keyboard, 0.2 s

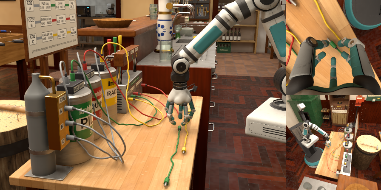R 160 495 1372, 3 99 11, -22 11 -97, 49, tips 0 -33 146, 31 -10 147, 19 26 147, -19 26 146, -31 -10 146. Base. Camera 547, 0 27 96, 100 0 0

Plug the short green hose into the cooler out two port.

> f8 k2 q2 l4
